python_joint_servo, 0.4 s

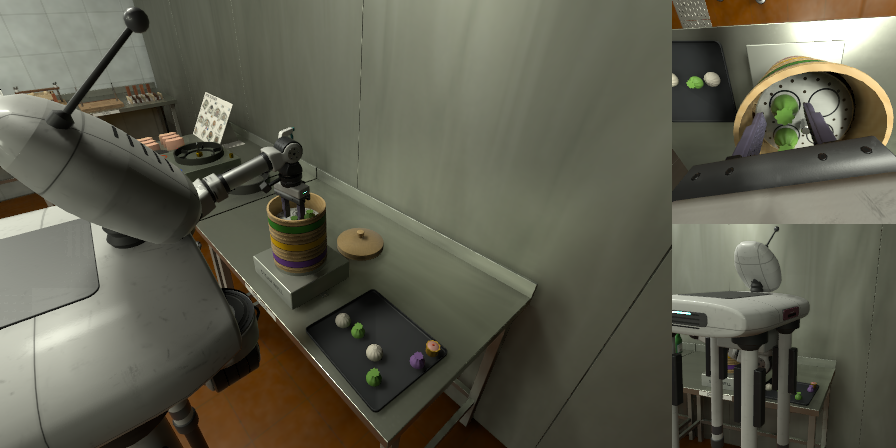R joints -95 106 76 90 74 103 -15, 592 387 285, 0 0 -100, -28 96 0, 53. Torso joints 682. Base. Camera 189 -452 872, 46 69 -56, 83 -56 -1
arm.servo_j([-1.656, 1.844, 1.326, 1.569, 1.288, 1.806, -0.259])
arm.gripper.move(0.053)
torso.move(0.682)
base.move(0.000, 0.000, 0.000)

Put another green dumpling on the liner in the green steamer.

arm.servo_j([-1.624, 1.951, 1.258, 1.590, 1.166, 1.858, -0.500])
